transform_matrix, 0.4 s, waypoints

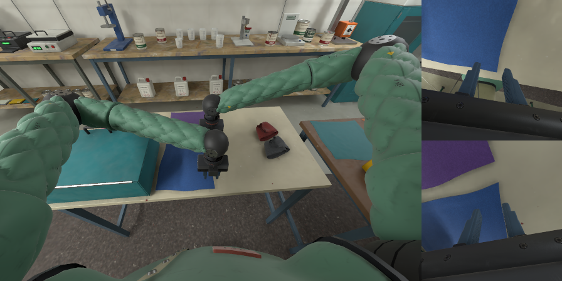R 637 -47 67, 0 5 -100, -5 -100 -5, 36. L 435 -35 67, 0 5 -100, -6 -100 -5, 38. Base. Head -5 48. Camera 136 -7 626, 66 -6 -75, -9 -100 0
right matrix: 0.999 -0.054 0.003 0.637 -0.054 -0.997 0.054 -0.047 0.000 -0.054 -0.999 0.067; gripper: 0.036
left matrix: 0.998 -0.057 0.005 0.435 -0.057 -0.997 0.052 -0.035 0.002 -0.052 -0.999 0.067; gripper: 0.038
base: 0.000 0.000 0.000
head: -0.086 0.838

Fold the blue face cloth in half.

right matrix: 0.999 -0.053 0.007 0.641 -0.054 -0.996 0.071 -0.047 0.003 -0.071 -0.997 0.017
left matrix: 0.999 -0.051 0.003 0.431 -0.052 -0.996 0.074 -0.032 -0.001 -0.074 -0.997 0.017
